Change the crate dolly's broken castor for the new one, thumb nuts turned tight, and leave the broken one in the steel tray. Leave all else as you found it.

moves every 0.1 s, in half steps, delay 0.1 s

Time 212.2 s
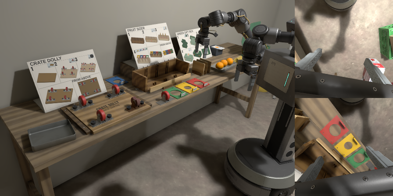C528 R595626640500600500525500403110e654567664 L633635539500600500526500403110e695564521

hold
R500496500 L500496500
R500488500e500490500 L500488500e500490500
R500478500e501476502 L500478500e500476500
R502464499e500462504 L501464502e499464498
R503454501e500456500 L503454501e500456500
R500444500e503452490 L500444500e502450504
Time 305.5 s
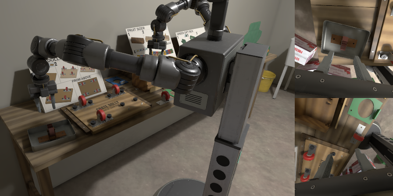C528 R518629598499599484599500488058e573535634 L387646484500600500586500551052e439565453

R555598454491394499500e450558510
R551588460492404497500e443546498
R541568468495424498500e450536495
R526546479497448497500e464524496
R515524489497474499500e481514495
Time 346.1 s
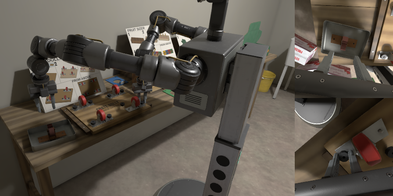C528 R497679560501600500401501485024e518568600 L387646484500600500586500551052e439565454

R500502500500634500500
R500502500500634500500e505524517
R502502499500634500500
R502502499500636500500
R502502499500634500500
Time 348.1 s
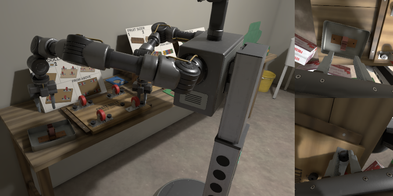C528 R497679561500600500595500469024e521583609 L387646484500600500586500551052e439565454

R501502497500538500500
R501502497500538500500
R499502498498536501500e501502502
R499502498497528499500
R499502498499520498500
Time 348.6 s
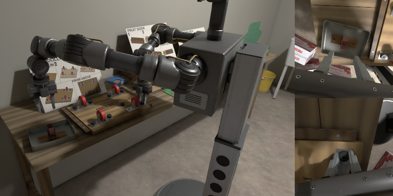C528 R497679561500600500582500443024e522585609 L387646484500600500586500551052e439565454

R500500500500500500500 L500500500
hold
hold
hold
hold
hold
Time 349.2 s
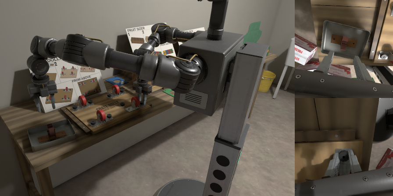C528 R497679561500600500580500439024e522584609 L387646484500600500586500551052e439565454

R500500500500502500500
R500500500500508500500
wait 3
R500500500500506500510
R500500500500504500507
hold
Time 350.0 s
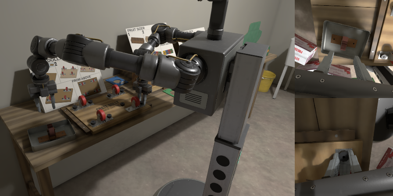C528 R497679561500600500578500438025e522585609 L387646484500600500586500551052e439565454

hold
R500490500500498500500
R500472500500490500500
R500458500500464500500
R501454502500426500500
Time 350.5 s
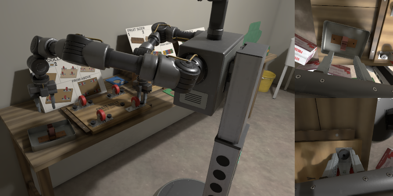C528 R497676561500600500581500441031e522583610 L387646484500600500586500551052e439565454

R503456501500396500500
R502456499500384500500e502444495
R500456500500382500500e504440494
R499458498500382500500
R496460500500380500500
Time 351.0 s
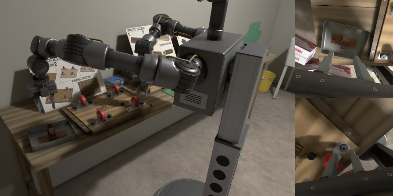C528 R497665561500600500598500522031e522571609 L387646484500600500586500551052e439565454

R491466499500380500500
R485474500500380500507
R479482496500382500500e495468483
R472488494500382500500e492468475
R465494495500382500500
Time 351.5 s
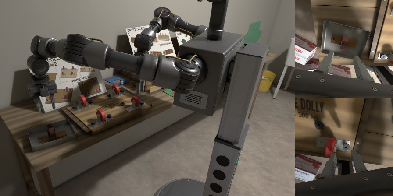C528 R493659560500600500536500593038e523562607 L387646484500600500586500551052e439565454

R461498494500380500500
R458500493500380500500
R458502493500380500500
R458502493498382501500e486480460
R456502494498380501500
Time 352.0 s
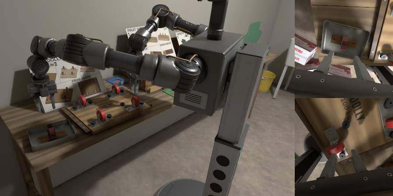C528 R484659559501600500442500582038e520558599 L387646484500600500586500551052e439565454

R456502494499382503500
R456502494501380502500
R458502493501382502500e487496462
R461502494500386500500e487512473
R464502496500392500500e487518479
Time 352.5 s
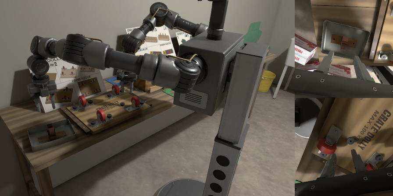C528 R474659557500600500400500498038e516554589 L387646484500600500586500551052e439565454

R468502496500410500500e490508476
R477502496500434500500
R486500497500460500500
R495500498500480500500
hold
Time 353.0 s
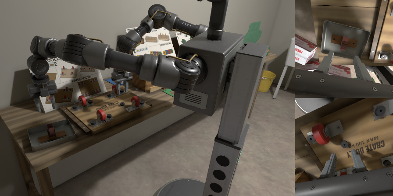C528 R468659556501600500418500443038e514556583 L387646484500600500586500551052e439565454

hold
hold
R502518499
R501538497
R501564497
R499574498
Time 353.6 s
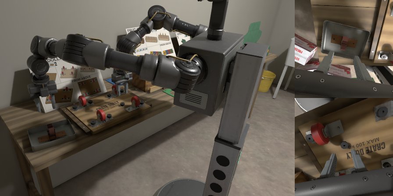C528 R468663556500600500419500442038e513558583 L387646484500600500586500551052e439565454

R500570500e489558505
R500556500e492554507
R500542500e496546510
R502532499e496530502
R500518500
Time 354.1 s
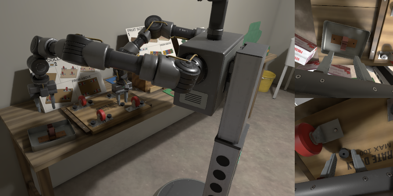C528 R468677556501600500419500442038e510571583 L387646484500600500586500551052e439565454

hold
hold
R502500499500500500482
hold
hold
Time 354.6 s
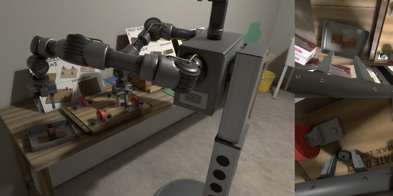C528 R468680556500600500419500442038e510573583 L387646484500600500586500551052e439565454

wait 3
R501498502500500500494
hold
hold
R500500500
hold
hold
R502480499
R506462493
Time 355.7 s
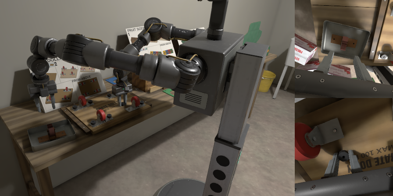C528 R468680556501600500419501442026e510573583 L387646484500600500586500551052e439565454

R524458473499496503500
R544472449498492501500
R551486440500490500500
R543498448500492500500
R526510468
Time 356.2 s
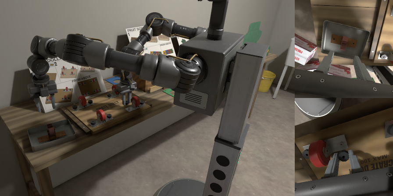C528 R475673547500600500422500438026e511566583 L387646484500600500586500551052e439565454

R513516484500498500500
R507514495
hold
hold
hold
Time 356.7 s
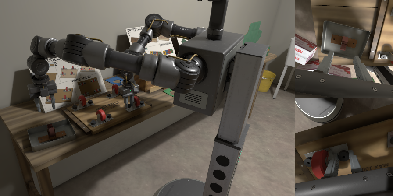C528 R478675544500600500423500437026e510568581 L387646484500600500586500551052e439565454

hold
R500504500
R500508500
R500512500
R501512502
R500500500
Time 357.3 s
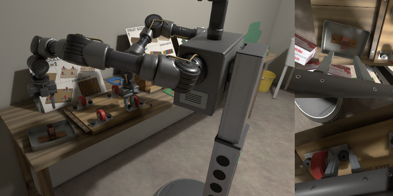C528 R478676544500600500422500437026e510568581 L387646484500600500586500551052e439565454

hold
hold
hold
hold
hold
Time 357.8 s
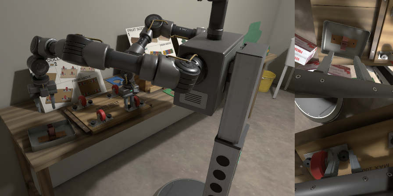C528 R478676544500600500422500437026e510568581 L387646484500600500586500551052e439565454

R501500502
R500500504
hold
R500504504
R501506502
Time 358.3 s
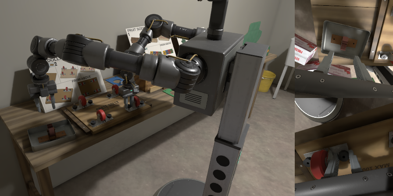C528 R478676544500600500423500437026e510568581 L387646484500600500586500551052e439565454

R500508500
R500508500
R500510500
R502508499
R500500500
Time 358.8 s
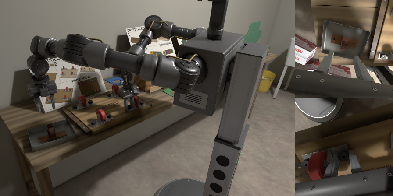C528 R478678544500600500423500437026e510570581 L387646484500600500586500551052e439565454

hold
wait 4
R501500502500508500500
R501500502500548500500
R501500502500596500500
R501500502500626500500
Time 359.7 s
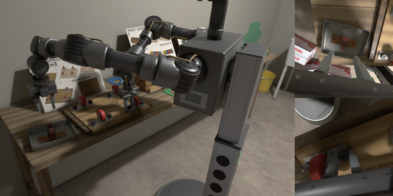C528 R478678544500600500412500452025e510570582 L387646484500600500586500551052e439565454

R500500500500634500500
R500500500500636500500
R500500500500636500500
R500500500500636500500
R500500500500636500500
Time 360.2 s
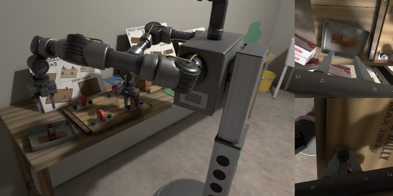C528 R478678544500600500424500565025e511581587 L387646484500600500586500551052e439565454

R498500501500634500500e501530508
R498500501500634500500e502514504
R498500501500634500500e500502500
R498500501500634500500e500498500
R499500503500636500500e501494502 Le500496500
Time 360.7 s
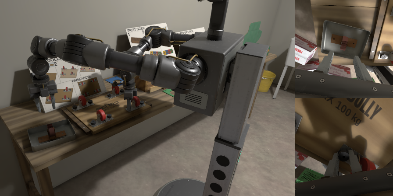C528 R478678544501600500513500599025e511585588 L387646484500600500586500551052e439565454

R499500503500634500500e501498502
R499500503500634500500e501496502
R499500503500634500500e502504504
R499500503500636500500e499500503
R499500503500636500500e499502503
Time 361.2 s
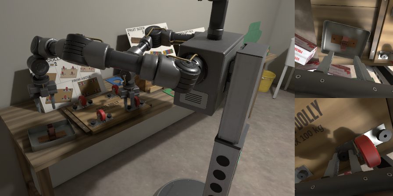C528 R478678544500600499595500533025e511584588 L387646484500600500586500551052e439565454

R500500504500634500500e499498503
R500500504500636500500e499498503
R500500504500636500500e499502503
R502500504500634500500e498498501
R502500504499636498500e499506503
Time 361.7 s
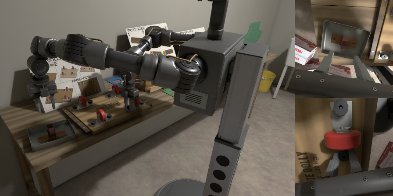C528 R478678544500600499571500430025e511585589 L387646484500600500586500551052e439565454

R502500504499628498500
R502500504499592498500
R501500502499548498510
R501500502500518500505
hold
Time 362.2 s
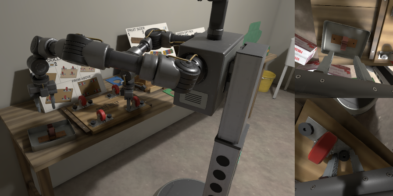C528 R478678544500600500503500400035e512588590 L387646484500600500586500551052e439565454

hold
R502500499500490500500
R501500497500450500500e498482494
R501500497500402500500
R501500497500372500500
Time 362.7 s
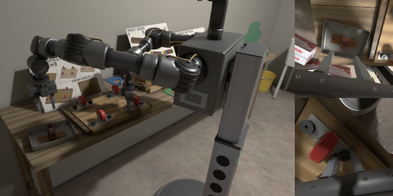C528 R478678544500600500521500402030e512587590 L387646484500600500586500551052e439565454

R502500499500366500500e495466489
R503500501500364500500
R501498502500364500500e496456484
R500498500500364500500
R500498500500364500500
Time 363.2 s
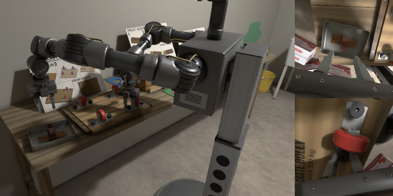C528 R478678544500600499597500475030e511579586 L387646484500600500586500551052e439565454

R502500499500364500500e498476486
R500500500498364501500
R501500502498362501500e500496500
R501498502498364501500e500504506
R502500499499364503500e500504500
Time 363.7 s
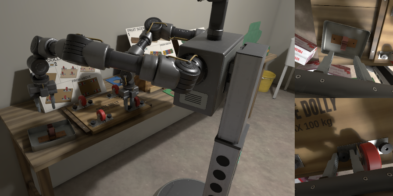C528 R478678544501600499565500576030e510573583 L387646484500600500586500551052e439565454

R500502500501364502500e500502500
R500498500501364502500e500502500
R500498500500364500500
R501500502500364500500e500498500
R500500500500366500500e500500500
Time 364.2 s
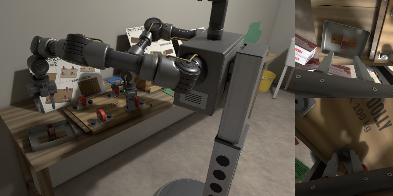C528 R478678544500600500459500591030e510573583 L387646484500600500586500551052e439565454

R500500500498366501500e501506502
R500500500498364501500e500504500
R500500500500364500500e500498500
R500500500501362502500e499498498
R500500500501364502500e500500500
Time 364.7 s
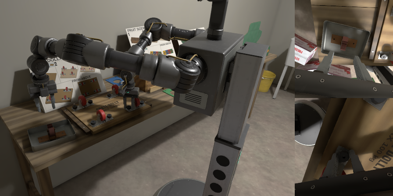C528 R478678544500600500400500504030e510573583 L387646484500600500586500551052e439565454

R500498500500370500489
R500500500500414500500
R500500500500462500500
hold
hold
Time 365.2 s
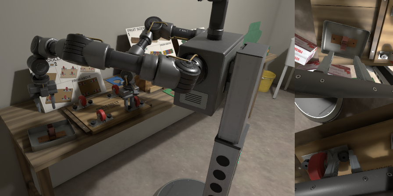C528 R478678544500600500423500437025e510571582 L387646484500600500586500551052e439565454

hold
R500500500500548500500
R500500500500598500500
R500500500500632500500
R500500500500634500500
R500500500500636500500
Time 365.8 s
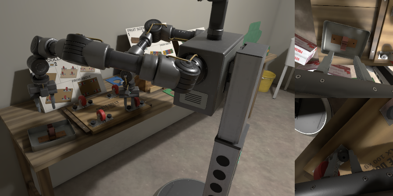C528 R478678544500600500400500493025e510575584 L387646484500600500586500551052e439565454

R501500502500634500500
R501500502500634500500
R501500502500634500500e502526510
R502500499500636500500e502518506
R502500499500636500500e503506503
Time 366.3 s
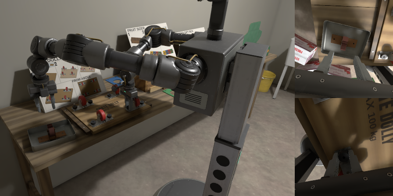C528 R478678544500600500449500586025e511584588 L387646484500600500586500551052e439565454

R502500499500634500500e501506502
R502500499500636500500e503498501
R502500499500636500500e500498500
R502500499500636500500e503496501
R502500499500634500500e498500501
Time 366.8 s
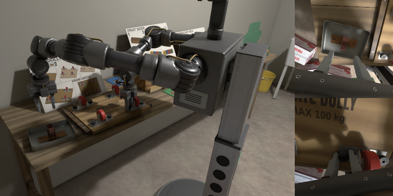C528 R478679544500600500555500583025e511585588 L387646484500600500586500551052e439565454

R502500499499634498500e501502502
R502500499500634500500e501504502
R502500499500634500500e501502502
R502500499500636500500e500496500
R502500499499634498500e503500503
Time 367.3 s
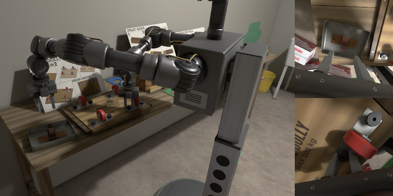C528 R478679544500600500599500488025e511585588 L387646484500600500586500551052e439564454

R500500500499634498500e498500501
R500500500500634500500e501504502
R500500500500634500500e500498500
R500500500500626500500
R500500500500592500500
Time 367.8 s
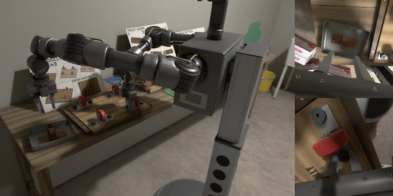C528 R478679544500600500534500406025e511585589 L387646484500600500586500551052e439565454

R500500500500550500510
R500500500500518500505
hold
hold
R500500500500492500500
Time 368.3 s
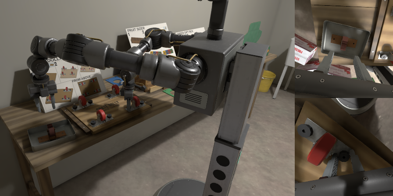C528 R478679544500600500502500400030e512587589 L387646484500600500586500551052e439565454

R500500500498450501500e497482499
R500500500498404501500
R502498499500372500500
R502498499500364500500
R502498499500364500500e495460483
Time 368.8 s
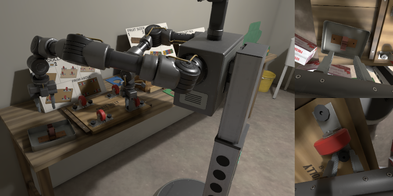C528 R478679544500600499560499420030e511583588 L387646484500600500586500551052e439565454

R500500500501364502500
R500500500501364502500
R501500502500364500500
R500498500500364500500e499476487
R500498500498364501500e500490494
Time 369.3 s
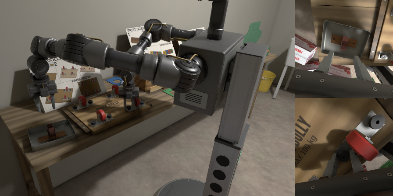C528 R478679544500600500598500519030e510575584 L387646484500600500586500551052e439564454

R500500500498364501500e501498502
R501500502500362500500e499498498
R503502501500364500500e499502498
R500500500501362502500e499504498
R500498500498364501500e500502500
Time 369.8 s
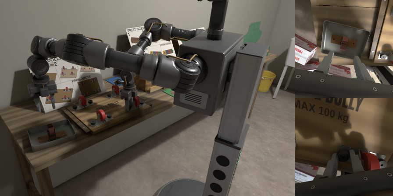C528 R478679544501600500525500597030e510573583 L387646484500600500586500551052e439565454

R500500500498364501500e500500500
R501500502500364500500e500498500
R500500500501364502500e500500500
R500500500501362502500e501502502
R500500500498364501500e501498502
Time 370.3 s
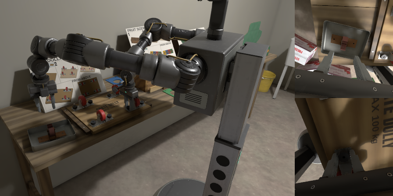C528 R478679544500600500424500565030e510573583 L387646484500600500586500551052e439565454

R500498500500364500500e500498500
R500498500500364500500e500498500
R502500499500364500500e500500500
R500500500500372500489
R500500500500414500500
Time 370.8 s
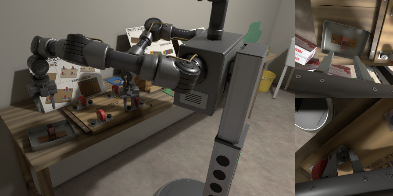C528 R478679544500600500408500460030e510573583 L387646484500600500586500551052e439565454

R500500500500460500500
hold
hold
hold
hold
hold
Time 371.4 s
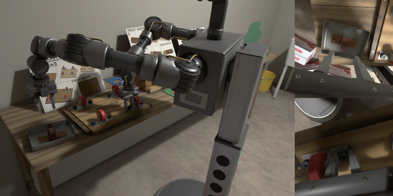C528 R478679544500600500423500436025e510571582 L387646484500600500586500551052e439565454

R500500500500550500500
R500500500500598500500
R500500500500630500500
R500500500500634500500
R500500500500636500500
